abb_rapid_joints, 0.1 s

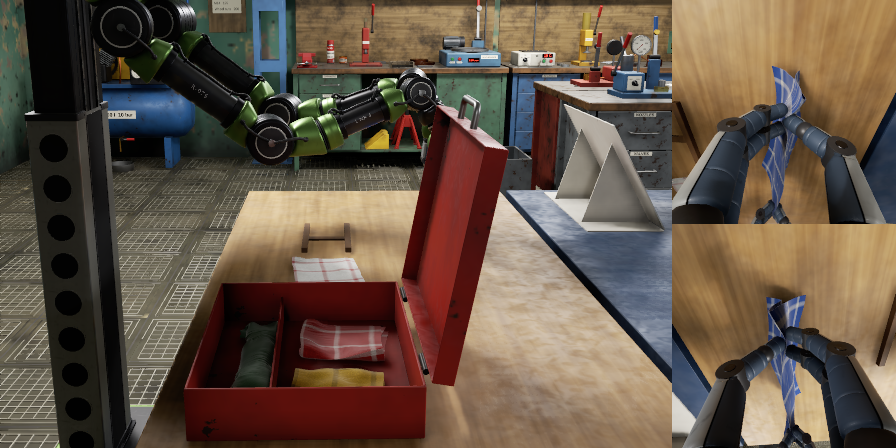R joints -11 45 67 -9 -72 -167, 768 -108 130, 0 0 -100, -100 4 0, 0, tips 0 -7 147, 12 10 147, -12 8 147. L joints -12 47 63 -6 -70 -171, 776 91 130, 0 0 -100, 100 -4 0, 0, tips 0 8 145, 12 -5 146, -12 -5 147. Torso joints 611. Base. Camera 517 -1877 545, 0 96 -27, 100 0 0
T_ROB_R: MoveAbsJ [-10.7,44.9,66.9,-8.7,-72.3,-167.2], vmax, fine, tool0;
T_ROB_R: g_MoveTo 0.0;
T_ROB_R: Set_thumb [0.0,-7.1,146.6];
T_ROB_R: Set_index [11.5,9.6,147.3];
T_ROB_R: Set_middle [-11.5,7.8,147.5];
T_ROB_L: MoveAbsJ [-11.5,46.8,63.4,-6.3,-70.4,-170.8], vmax, fine, tool0;
T_ROB_L: g_MoveTo 0.0;
T_ROB_L: Set_thumb [0.0,8.1,145.0];
T_ROB_L: Set_index [11.5,-4.6,146.3];
T_ROB_L: Set_middle [-11.5,-4.5,146.6];
Set_torso [611.1];
Set_base [0.0,0.0,0.0];

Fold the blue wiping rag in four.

T_ROB_R: MoveAbsJ [-11.3,47.2,66.3,-8.3,-73.9,-168.0], vmax, fine, tool0;
T_ROB_R: g_MoveTo 0.5;
T_ROB_R: Set_thumb [0.0,13.0,135.9];
T_ROB_R: Set_index [11.5,-5.8,140.4];
T_ROB_R: Set_middle [-11.5,-7.0,140.7];
T_ROB_L: MoveAbsJ [-10.7,47.8,65.0,-6.5,-73.1,-170.7], vmax, fine, tool0;
T_ROB_L: Set_thumb [0.0,-7.7,137.3];
T_ROB_L: Set_index [11.5,7.4,140.8];
T_ROB_L: Set_middle [-11.5,8.4,140.7];
Set_base [0.0,0.1,0.0];
